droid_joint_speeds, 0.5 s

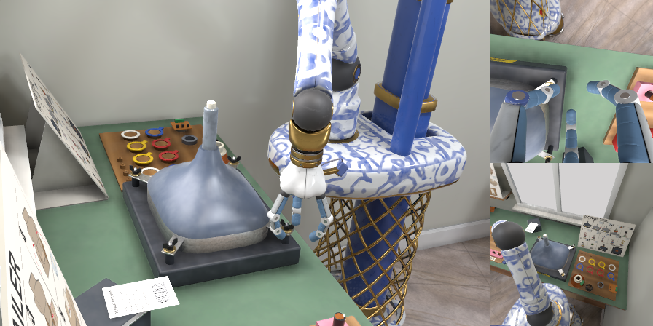R joints -35 32 22 109 -16 42 -1, 325 349 97, -1 0 -100, 40 92 0, 50, tips 0 -28 145, 31 18 147, -31 18 147. Torso joints 495. Base. Camera 819 1152 711, -37 -81 -46, -92 38 8

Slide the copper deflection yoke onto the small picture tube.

[0.36, -0.48, 0.16, 0.06, 0.23, 0.38, -0.54, 0.64, 0.000, -0.041, 0.016, -0.002, -0.002, 0.000, 0.002, -0.002, 0.000, 0.000, 0.001, 0.000, 0.000]
